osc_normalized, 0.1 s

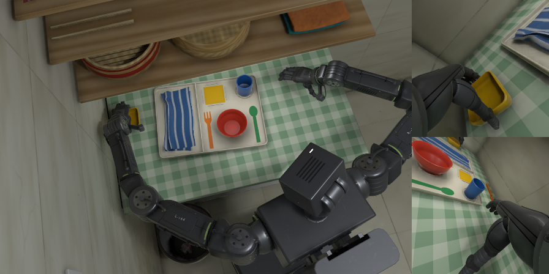R 485 -251 866, 4 4 -100, 84 53 6, 81, tips 13 -30 91, 18 108 91, 3 108 93, -11 109 90, -25 102 74. L 705 341 802, 9 -3 -100, -94 32 -10, 81, tips 12 11 102, 18 -84 106, 3 -83 105, -11 -83 102, -23 -80 90. Base. Camera -53 299 2277, 35 -11 -93, -46 -89 -6

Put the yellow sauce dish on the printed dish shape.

[0.000, 0.000, 0.000, 0.000, 0.000, 0.000, -1.00, 0.000, 0.000, 0.000, 0.000, 0.000, 0.000, 0.000, 0.000, 0.000, 0.000, 0.000, 0.000, 0.000, 0.000, 0.000, 0.000, 0.000, 0.000, 0.000, 0.000, 0.000, -0.62, 0.000, 0.000, 0.000, 0.000, 0.000, 0.000, 0.000, 0.000, 0.000, -0.001, 0.010, 0.004, 0.000, 0.000, 0.000, 0.000, 0.000, 0.000]
